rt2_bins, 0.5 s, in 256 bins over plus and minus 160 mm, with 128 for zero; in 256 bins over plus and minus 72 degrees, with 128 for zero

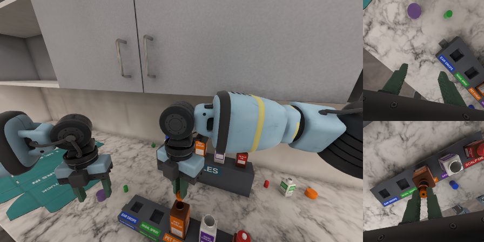R 445 4 179, 0 -1 -100, -59 -81 1, 13. L 462 256 143, 1 0 -100, 20 -98 0, 59. Base. Camera 199 0 471, 94 0 -34, 0 -100 0

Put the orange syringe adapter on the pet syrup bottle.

0 127 130 106 128 128 128 255 128 128 128 128 128 128 119 128 128 128
